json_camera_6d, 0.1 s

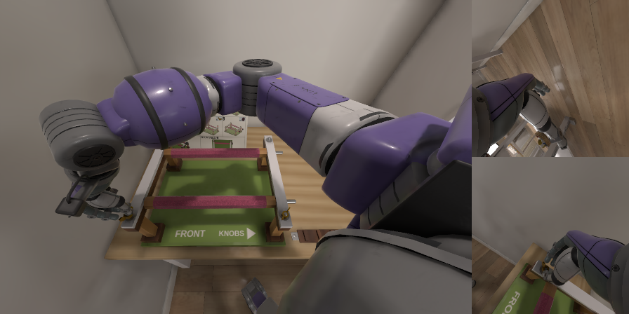R -260 123 353, 19 63 76, -98 16 12, 16, tips 15 31 124, 24 61 125, 6 62 125, -10 42 59. L -11 886 353, 92 31 25, 33 -94 -4, 96, tips 15 12 123, 21 -106 124, 4 -106 125, -13 -107 122. Base. Head -40 50. Camera 1326, 0 -65 -76
{"right": {"position": [-0.260, 0.123, 0.353], "rotation": [0.045, 0.764, -0.644, -0.981, 0.157, 0.117], "gripper": 0.016, "thumb": [0.015, 0.031, 0.124], "index": [0.024, 0.061, 0.125], "middle": [0.006, 0.062, 0.125], "ring": [-0.010, 0.042, 0.059]}, "left": {"position": [-0.011, 0.886, 0.353], "rotation": [-0.226, -0.125, 0.966, 0.333, -0.942, -0.044], "gripper": 0.096, "thumb": [0.015, 0.012, 0.123], "index": [0.021, -0.106, 0.124], "middle": [0.004, -0.106, 0.125], "ring": [-0.013, -0.107, 0.122]}, "base": [0.000, 0.000, 0.000], "head": [-0.700, 0.868]}

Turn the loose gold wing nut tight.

{"right": {"position": [-0.258, 0.122, 0.353], "rotation": [0.538, 0.641, -0.547, -0.829, 0.521, -0.204], "gripper": 0.017, "thumb": [0.015, 0.031, 0.124], "index": [0.024, 0.062, 0.125], "middle": [0.006, 0.063, 0.125], "ring": [-0.010, 0.040, 0.065]}, "left": {"position": [-0.011, 0.886, 0.354], "rotation": [-0.225, -0.126, 0.966, 0.334, -0.941, -0.045], "gripper": 0.096, "thumb": [0.015, 0.012, 0.123], "index": [0.021, -0.106, 0.124], "middle": [0.004, -0.106, 0.125], "ring": [-0.013, -0.107, 0.122]}, "base": [0.000, 0.000, 0.000], "head": [-0.699, 0.868]}
